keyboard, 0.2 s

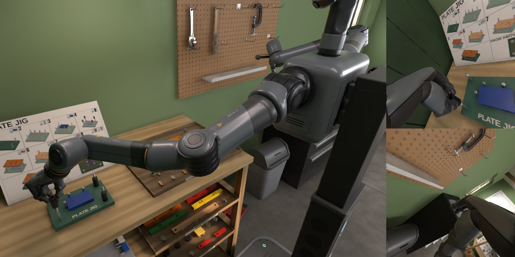R 485 381 1392, 30 93 21, 27 -29 92, 96, tips 17 -13 122, 29 106 123, 6 107 125, -18 107 121. L -436 561 552, -3 100 0, 99 3 -13, 11, tips 17 -31 123, 25 -59 124, 6 -60 125, -14 -43 56. Base. Camera 687, 1 49 87, 100 -1 0

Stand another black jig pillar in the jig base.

L> f4 x11
